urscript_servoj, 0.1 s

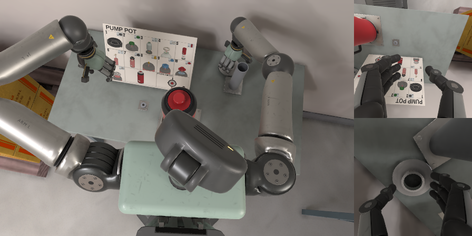R joints 88 14 -126 46 -61 23 -13, 674 -230 53, -1 0 -100, -79 62 0, 75, tips 0 -47 145, 23 45 147, 0 45 147, -23 45 147. L joints 145 55 -134 120 -79 26 49, 448 326 334, 2 -1 -100, 14 99 -1, 54, tips 0 37 145, 23 -35 147, 0 -35 147, -23 -35 147. Torso joints 730. Base. Camera 0 15 1225, 30 1 -95, 5 -100 0
servoj([1.5361, 0.2460, -2.1973, 0.8068, -1.0657, 0.3973, -0.2308]) # right
rq_move(104) # right
set_thumb([0.000, -0.047, 0.145]) # right
set_index([0.023, 0.045, 0.147]) # right
set_middle([0.000, 0.045, 0.147]) # right
set_ring([-0.023, 0.045, 0.147]) # right
servoj([2.5270, 0.9675, -2.3309, 2.1000, -1.3741, 0.4479, 0.8468]) # left
rq_move(146) # left
set_thumb([0.000, 0.037, 0.145]) # left
set_index([0.023, -0.035, 0.147]) # left
set_middle([0.000, -0.035, 0.147]) # left
set_ring([-0.023, -0.035, 0.147]) # left
set_torso([0.730])
set_base([0.000, 0.000, 0.0000])

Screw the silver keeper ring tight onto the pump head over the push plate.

servoj([1.4954, 0.2131, -2.2164, 0.7323, -1.0471, 0.4279, -0.2500]) # right
set_index([0.023, -0.035, 0.146]) # left
set_ring([-0.023, -0.036, 0.147]) # left
set_base([0.000, 0.000, -0.0001])
